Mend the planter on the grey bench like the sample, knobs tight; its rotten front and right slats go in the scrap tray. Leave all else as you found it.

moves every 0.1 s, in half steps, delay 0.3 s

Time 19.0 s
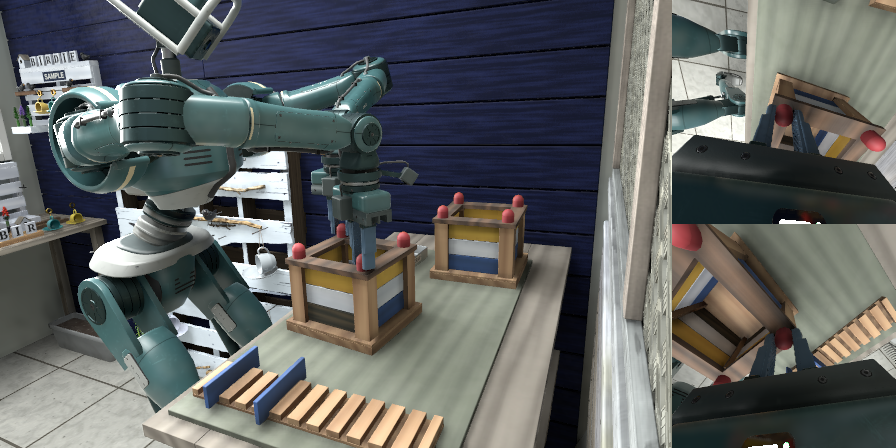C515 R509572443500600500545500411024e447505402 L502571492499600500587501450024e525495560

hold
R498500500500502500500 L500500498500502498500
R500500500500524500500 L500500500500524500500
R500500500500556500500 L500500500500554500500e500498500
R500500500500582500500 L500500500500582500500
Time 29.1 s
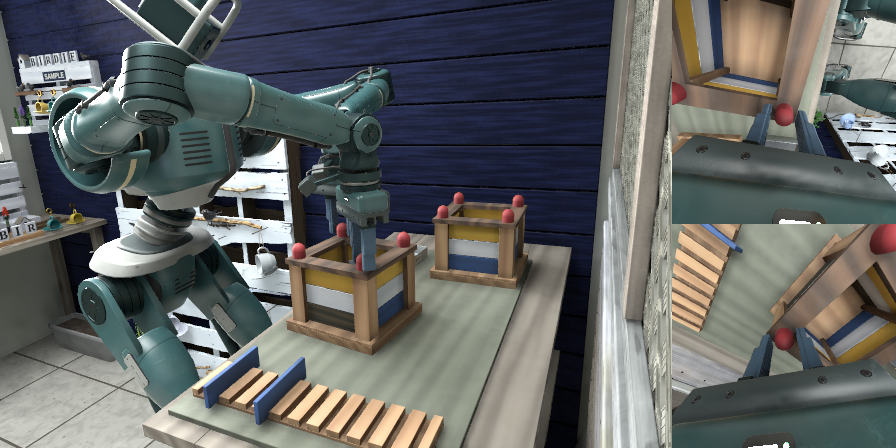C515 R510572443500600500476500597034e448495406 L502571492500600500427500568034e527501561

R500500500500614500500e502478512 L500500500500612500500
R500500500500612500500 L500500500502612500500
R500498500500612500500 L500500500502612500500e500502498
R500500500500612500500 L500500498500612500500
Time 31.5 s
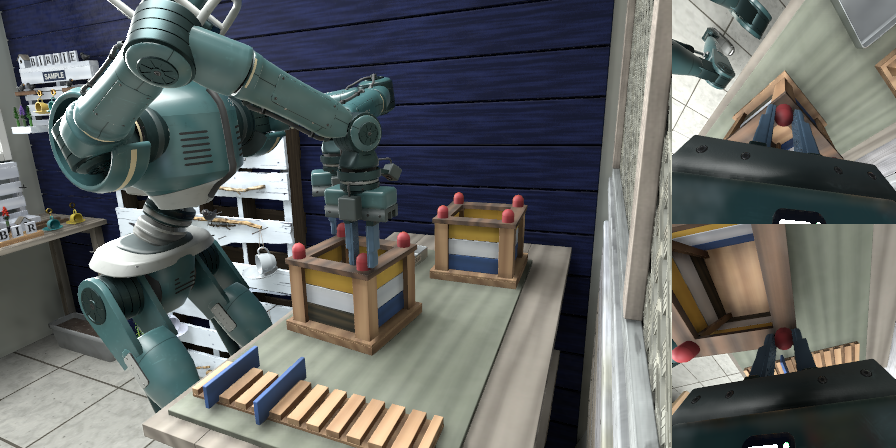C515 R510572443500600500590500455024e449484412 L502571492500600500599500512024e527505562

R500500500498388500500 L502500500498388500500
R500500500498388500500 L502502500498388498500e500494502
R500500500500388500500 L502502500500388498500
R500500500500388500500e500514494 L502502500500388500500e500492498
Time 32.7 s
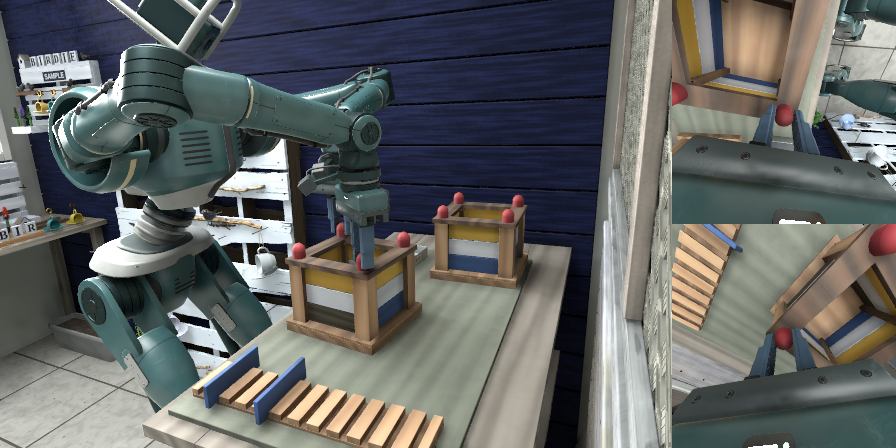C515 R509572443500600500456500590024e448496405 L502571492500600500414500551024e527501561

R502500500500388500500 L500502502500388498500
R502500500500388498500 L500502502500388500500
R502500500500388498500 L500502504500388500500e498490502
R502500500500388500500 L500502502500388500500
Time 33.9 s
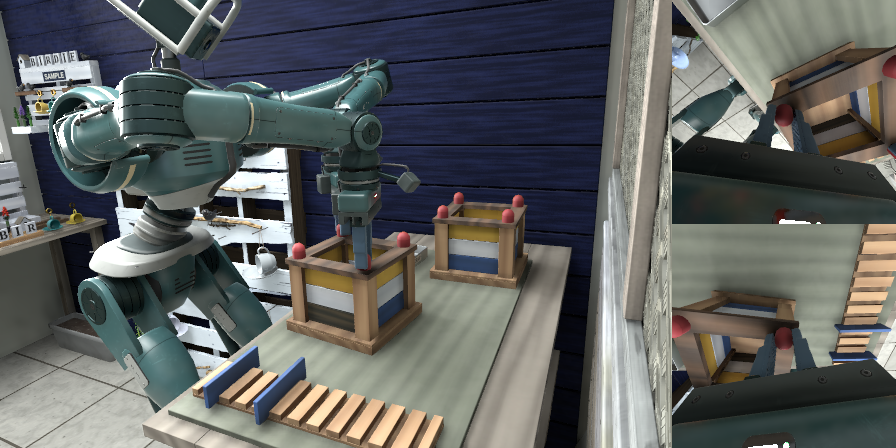C515 R509572443500600500482500402024e447503403 L502571492499600500539500408024e525495560

R500502500500476500500 L500502502500476500500
hold
hold
hold
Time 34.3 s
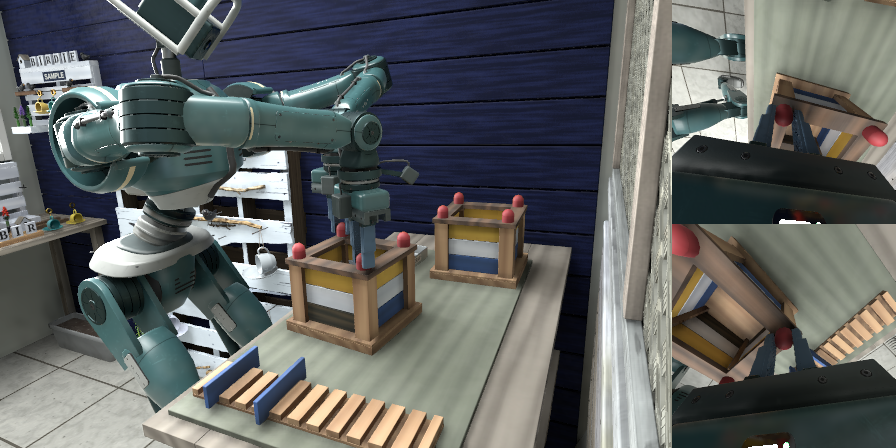C515 R509572443500600500543500410024e447505402 L502571492499600500586500448024e525494560

R500496498 L500498502
R500494498 L500494502
R500492500
hold
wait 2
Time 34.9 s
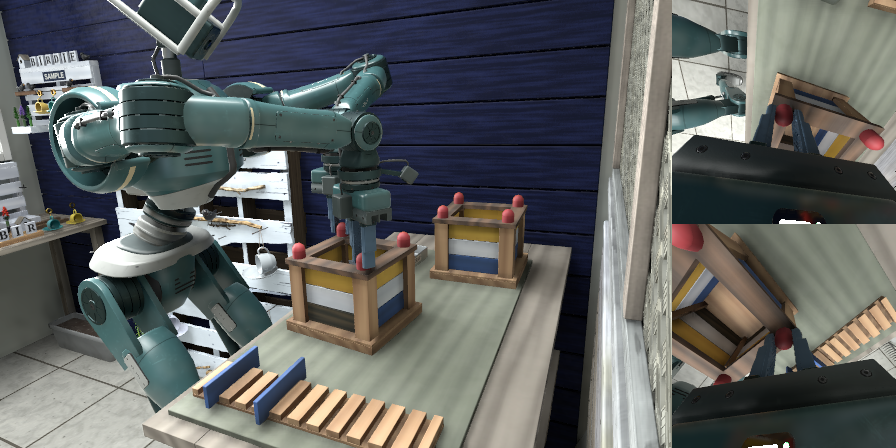C515 R509572443500600500545500411024e447505402 L502571492499600500587500450024e525493560

hold
R502496498 L500498500
R502500498500500500510 L500502500500500500510
hold
R500502500 L500502500
hold
R500502500500506500500 L500500500500506500500
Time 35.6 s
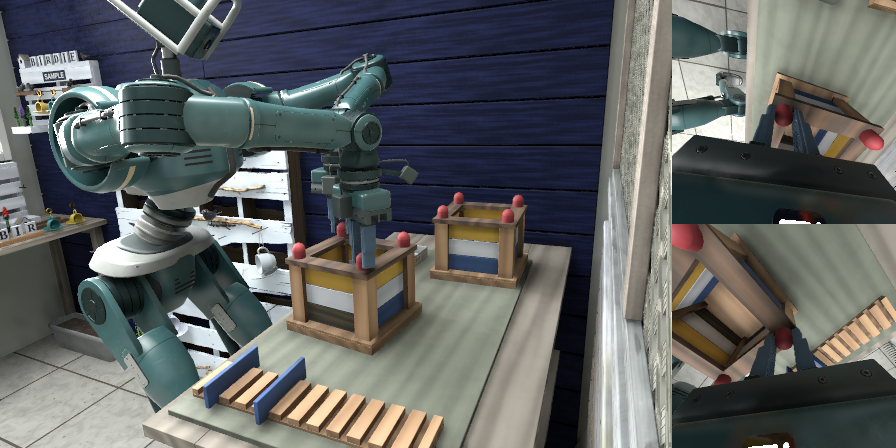C515 R509572443500600500545500411025e447505402 L502571492499600500587500450028e525493560

R500500500500532500500e500490502 L500500500500532500500
R500500500500562500500 L500500500500564500500
R500500500500588500500 L500500500500588500500
R500500500500604500500 L500500500500604500500e502506502
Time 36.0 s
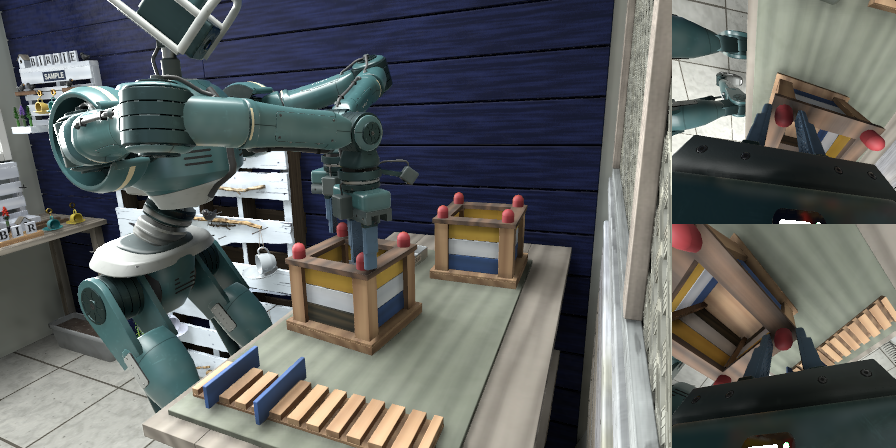C515 R510572443500600500544500410034e447505402 L502571492499600500586501449034e525493560

R500500500500612500500 L500500500500612500500
R500500502500612500500 L500500500500612500500
R500500500500612500500e498486502 L500500500502612500500
R500500500500612500500 L500500500502612500500
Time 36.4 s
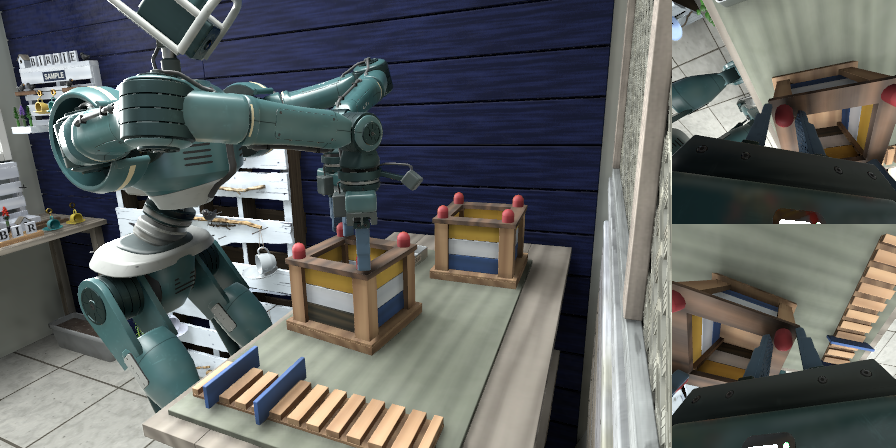C515 R510572442500600500485500401034e447503403 L502571492499600500542500409034e525495561

R500500500500612500500 L500500500500612500500e500504498
R500500500500614498500 L500500500500612500500
R500500500500614498500 L500500500500612500500
R500500500502612500500 L500500500502612500500
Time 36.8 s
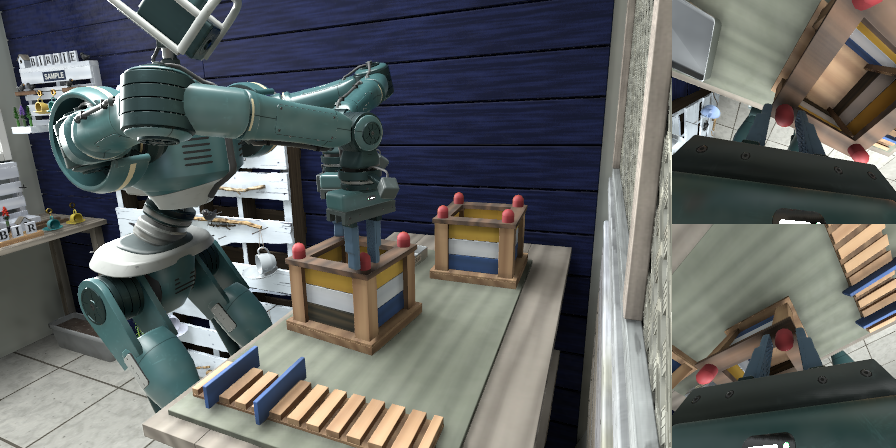C515 R510572442500600500417500445034e448501403 L502571492500600501461501408034e526498561

R500500500502612500500e500484504 L500500500502612500500e502506500
R500500500500612500500 L500500500500612502500
R500500500500612500500 L500500500500614502500
R500500500500612500500 L500500500500612500500e500504500
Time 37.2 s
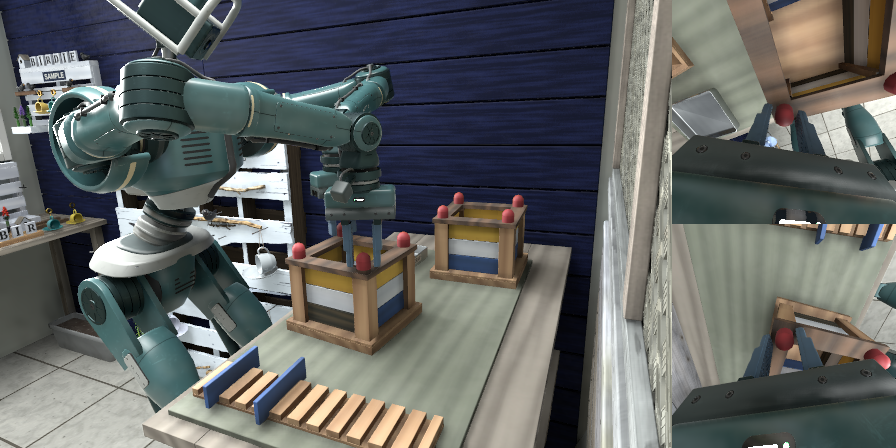C515 R510572443500600500401500515034e448500404 L502571492500600500410500457034e526500561

R500500500500612500500 L500500500500612500500
R500498500500612500500 L500500500500614500500
R500500500500612500500e500480508 L500500500500612500500e500504500
R500500500500612500500 L500500500500612500500
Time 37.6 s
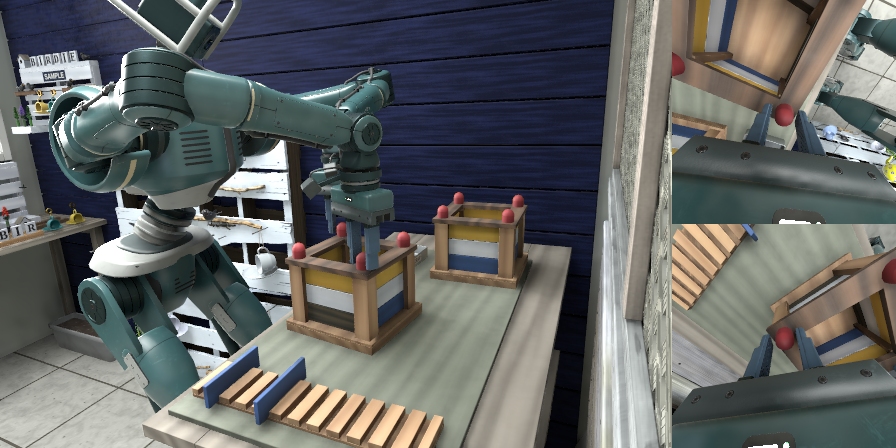C515 R510572442500600500453500588034e448496405 L502571492500600500412500548034e527501561

R498500500500612500500 L500500500500612500500
R500500500500612500500 L500500500500612500500
R500500500500614500500e502478512 L500500498500612500500e500502498
R500500500500614500500 L500500500500614500500
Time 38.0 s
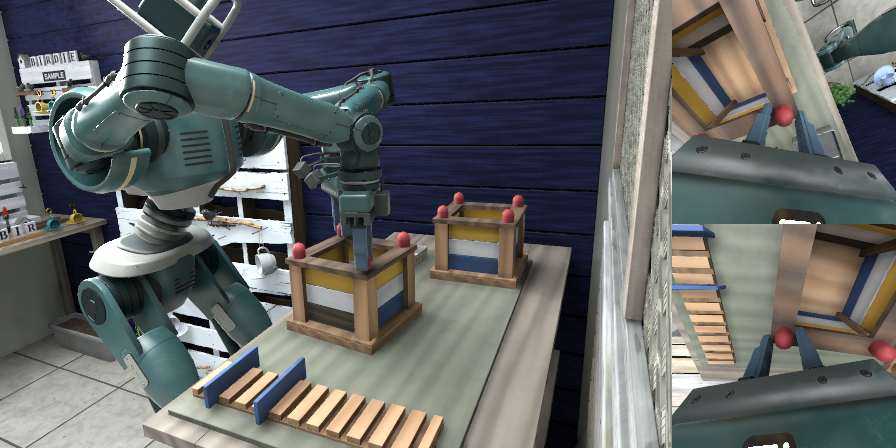C515 R510572442500600500534500594034e448493407 L502571493500600500477500597034e527502562

R500500500500612500500 L500500500500614500500
R500500500500612500500 L500500500500612500500e500504500
R500500500500612500500 L500500500500612500500
R500500502500610500500 L500500500500610500500
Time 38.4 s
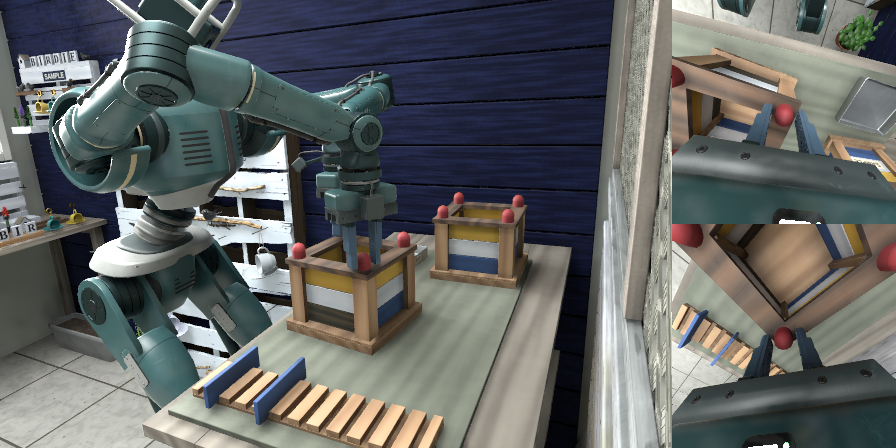C515 R510572442500600500593500537034e449489409 L502571492500600499557501582034e527504562

R500500500500598500500 L500500500500598500500
R500500500500580500500 L500500500500580500500e500500500
R500498500500546500500 L500498500500546500500
L500498500500516500500
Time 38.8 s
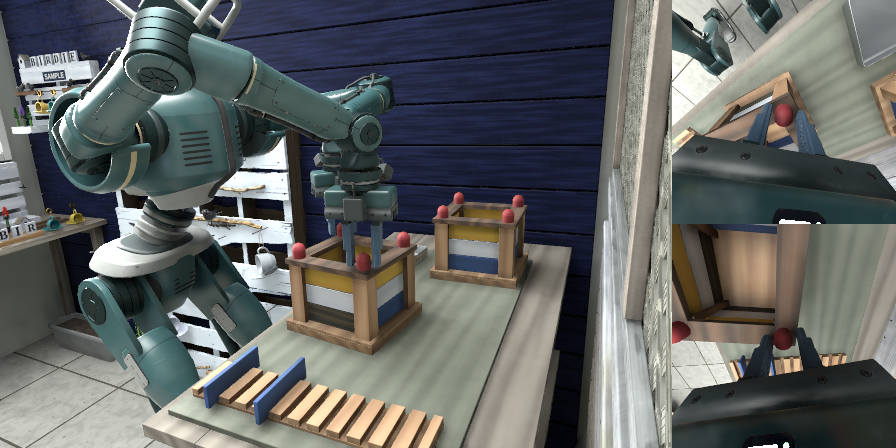C515 R510572443500600500590500457034e449485412 L502571492500600499599500514034e527505562

R500500500500502500500
hold
hold
R500498500500500500482 L500500500500500500482
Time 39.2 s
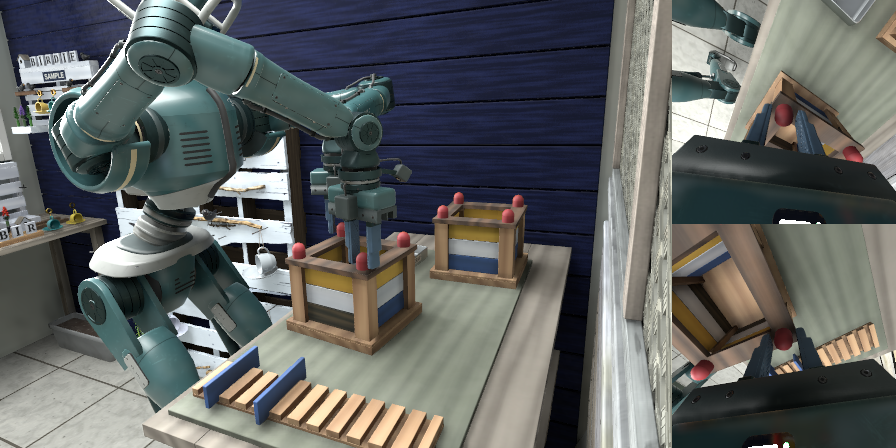C515 R510572443500600500568500427034e449483413 L502571492500600500597500476034e527505562

hold
R500500500
hold
R500500498500494500500 L500500500500494500500
R500500498500468500500 L500500500500468500491
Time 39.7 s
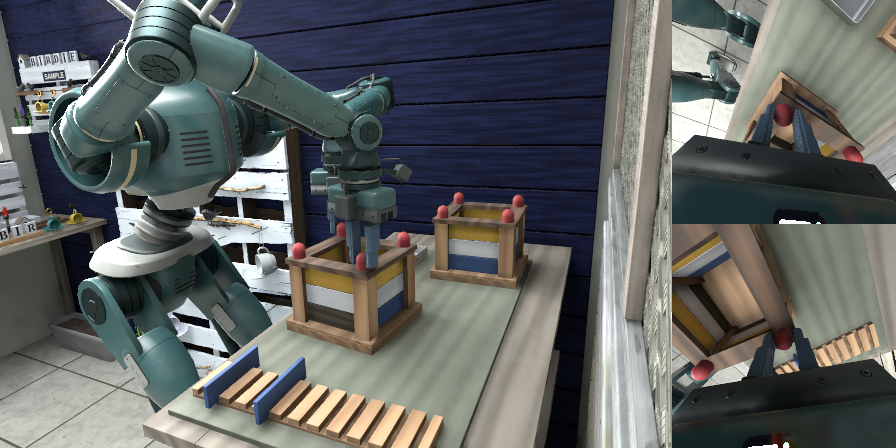C515 R510572443500600500568500427025e449482413 L502571492499600500597500476025e527505562

R500500498500436500500 L500500500500438500500
R500500498500410500500e498514488 L500500500500412500500e498492498
R500500498500396500500 L500500500500394500500
R500500498500390500500 L500500500500388500500
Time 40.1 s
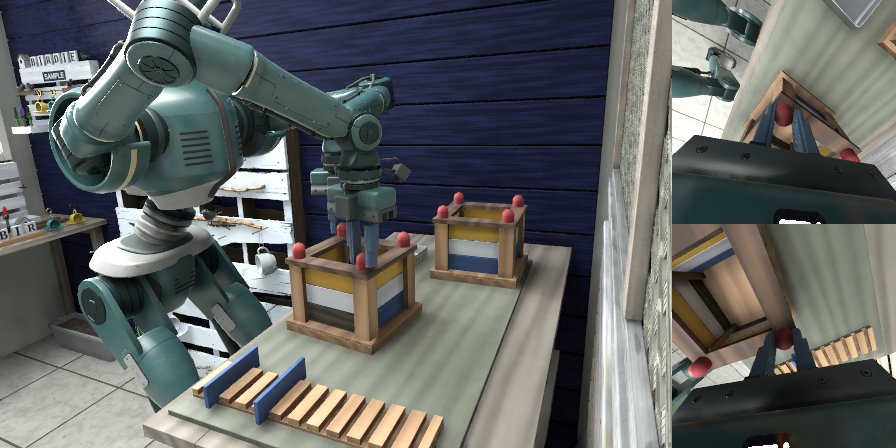C515 R510572443500600500575500434024e449483413 L502571492499600499599500486024e527505562

R502500498500388500500 L500500500500388500500e498492496
R502500498500388500500 L500500500500388498500
R502500498500388500500 L500500500500388498500
R502500498500388500500 L500500500500388500500e498492496
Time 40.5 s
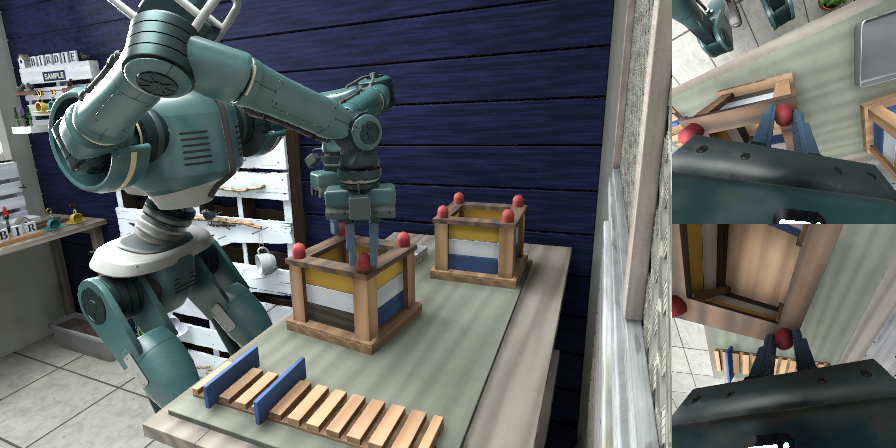C515 R509572443500600500600500501024e449487410 L502571492500600499583501556024e527504562

R502500498500386500500 L500500500500388500500
R502500498500388498500e498514492 L502500500500388500500
R502500498500388498500 L502500500500388500500
R502500500498388498500 L500500500500388500500e498492496
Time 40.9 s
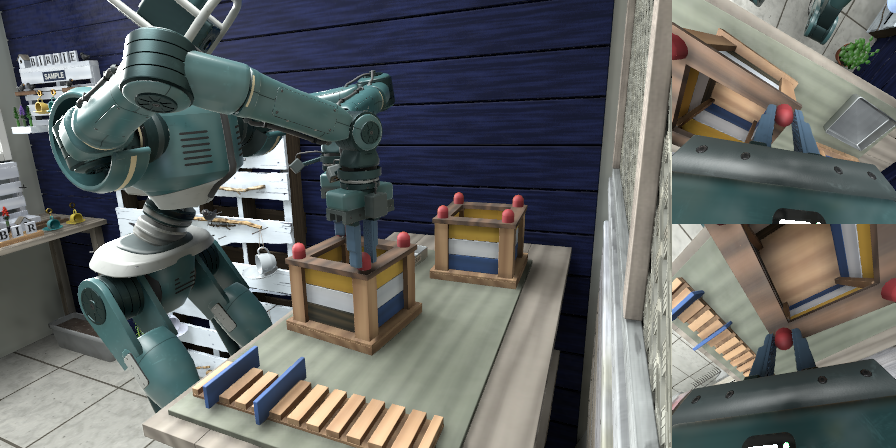C515 R509572443499600500567500574024e448492407 L502571492500600500515500599024e527503562

R502500500498386500500 L500500500500386498500
R502500500500388500500 L500500500500388498500
R502500500500388500500e498510494 L500500502500388500500e498492500
R502500500500388498500 L500500500500388500500
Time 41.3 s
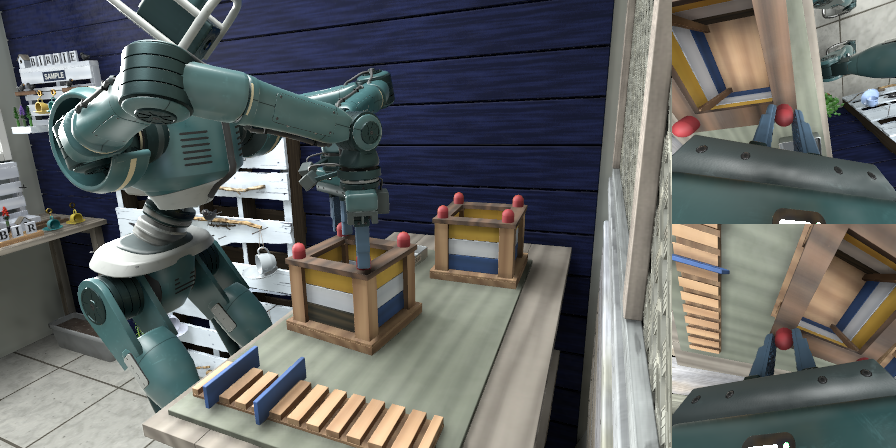C515 R509572443500600500490500599024e448495405 L502571492500600500437500578024e527501561

R502500500500386500500 L500500500500386500500
R502500500500388500500 L500500502498388500500e498492502
R500500500500388500500 L500500502498388500500
R500500500500388498500 L500500502500388500500e498490500
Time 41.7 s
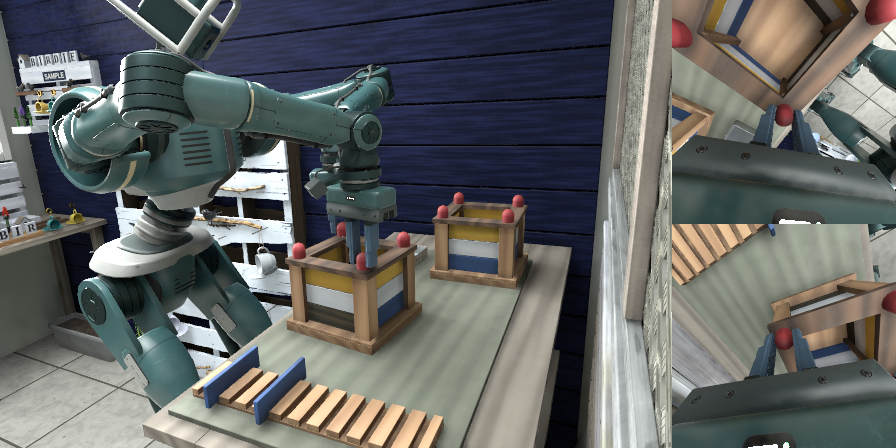C515 R509572443500600500419500559024e448498404 L502571492500600501400500505024e526500561

R500502500500388500500 L500502502500388500500
R500500500500388500500e500504500 L500502502500388500500e498488498
R500500500500388500500 L500500500500388500500
R500500500498386500500 L500500500500386500500
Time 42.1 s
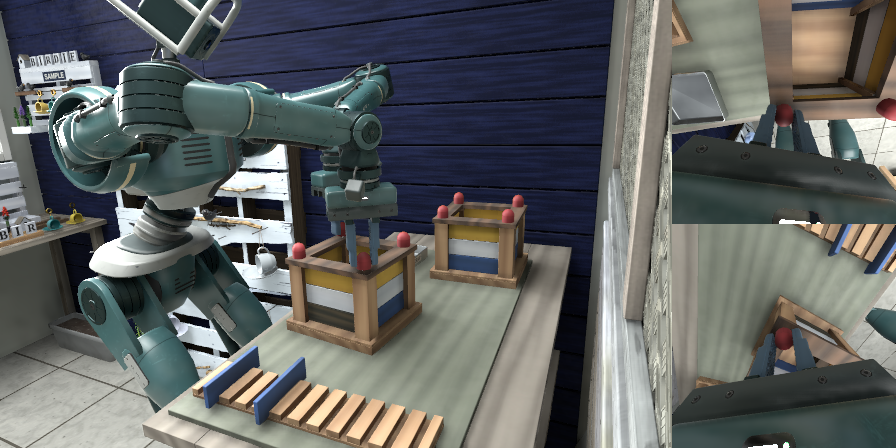C515 R509572443500600500402500480024e447501403 L502571492500600500429500429024e526498561

R500500500498386500500 L500500500500388500500e496486496
R500500500500388500500 L500500500500388500500
R500500500500390500500 L500500500500390500500
R500500500500402500500 L500500500498402500500
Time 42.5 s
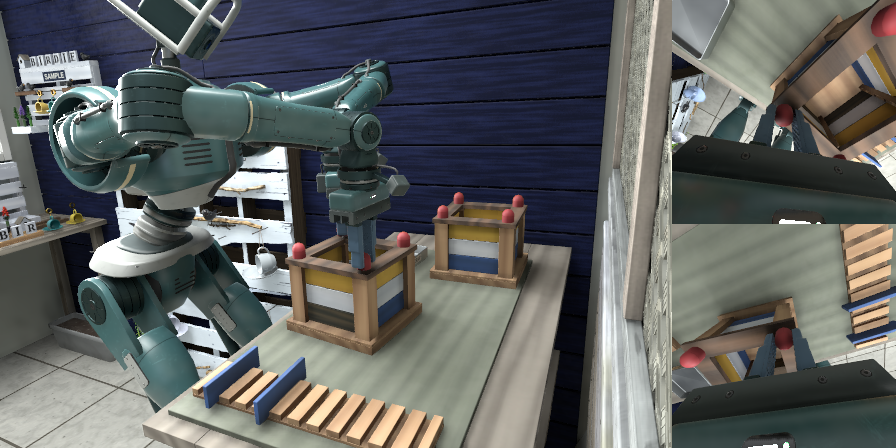C515 R509572443500600500449500414024e447503403 L502571492500600500505500400024e526496561

R500500500498420500500e502500502 L500500500500420500500e498488502
R500500500498454500500 L500500500500454500500
R500500500500484500500 L500500500500484500500
hold
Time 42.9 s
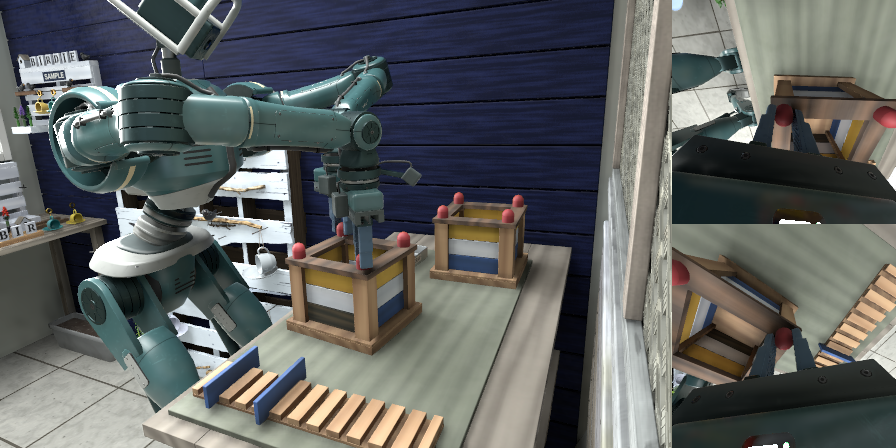C515 R510572443500600500518500402024e447505402 L502571492499600500569500427024e525494560

hold
hold
R500496498 L500496500
R500492498 L500492500
